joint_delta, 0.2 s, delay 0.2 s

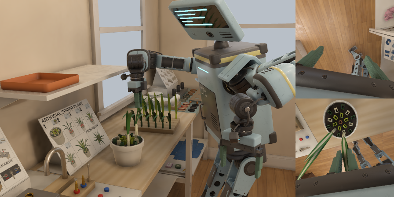R joints 107 15 -86 93 -81 94 109, 426 -10 309, -4 3 -100, -51 -86 -1, 15. L joints 56 133 -73 136 97 -58 45, 137 524 227, -1 2 -100, 63 -78 -2, 110. Torso joints 504. Base. Camera 517 1375 686, -9 -97 -24, -99 10 -2

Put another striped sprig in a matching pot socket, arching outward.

R493503496502494494498493 B500500500
